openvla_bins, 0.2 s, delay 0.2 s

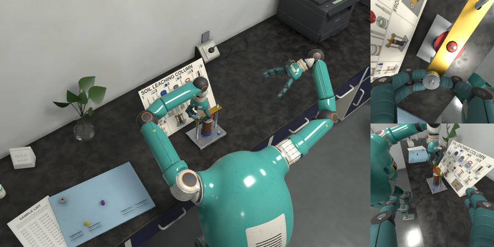R 429 -191 1917, -81 53 24, -32 -75 58, 126, tips 0 -75 146, 12 74 147, -12 74 147. L 65 -25 1956, -2 65 76, 90 34 -27, 18, tips 0 18 129, 12 -17 130, -12 -16 130. Base. Camera 2467, 2 -65 -76

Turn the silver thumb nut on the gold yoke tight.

128 128 128 128 128 128 255 128 128 128 128 128 128 128 128 128 128 128 128 128 128 128 45 128 132 129 128 124 129 128 124 129 128 128 128
